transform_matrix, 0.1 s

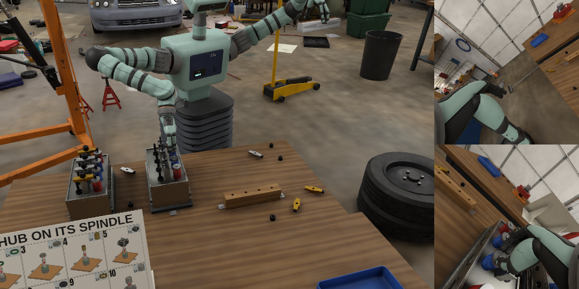R 466 -390 171, 0 0 -100, 88 -48 0, 14, tips 13 27 104, 18 53 105, 4 55 105. L 460 316 535, 0 0 -100, -100 0 0, 81, tips 13 10 103, 18 -89 104, 3 -90 105. Base. Camera 1416 -851 834, -69 48 -53, 57 82 -1
right matrix: 0.475 0.880 0.001 0.466 0.880 -0.475 0.001 -0.390 0.001 0.000 -1.000 0.171; gripper: 0.014; thumb: 0.013 0.027 0.104; index: 0.018 0.053 0.105; middle: 0.004 0.055 0.105
left matrix: -0.001 -1.000 0.000 0.460 -1.000 0.001 0.002 0.316 -0.002 0.000 -1.000 0.535; gripper: 0.081; thumb: 0.013 0.010 0.103; index: 0.018 -0.089 0.104; middle: 0.003 -0.090 0.105
base: 0.000 0.000 0.000

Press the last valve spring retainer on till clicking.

right matrix: 0.473 0.881 -0.001 0.466 0.881 -0.473 0.000 -0.391 0.000 -0.001 -1.000 0.181; gripper: 0.039; thumb: 0.013 0.014 0.104; index: 0.018 0.064 0.105; middle: 0.004 0.064 0.105
left matrix: -0.001 -1.000 0.002 0.459 -1.000 0.001 0.000 0.316 0.000 -0.002 -1.000 0.536
base: 0.000 0.000 -0.001
